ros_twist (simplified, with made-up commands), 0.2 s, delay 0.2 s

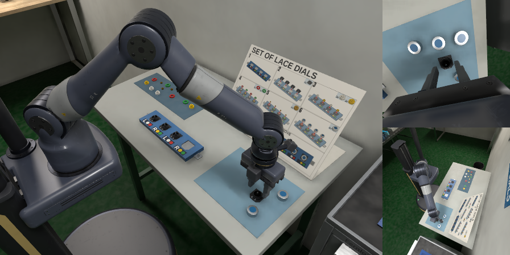R 423 -423 44, 1 1 -100, 1 -100 -1, 42. Base. Camera -6 -703 710, 45 61 -65, 77 -63 -6

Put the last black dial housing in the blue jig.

twist: {linear: {x: 0.004, y: 0.003, z: -0.024}, angular: {x: 0.00, y: 0.00, z: 0.00}}
gripper: {position: 0.042}
cmd_vel: {linear: {x: 0.000, y: 0.000}, angular: {z: 0.00}}
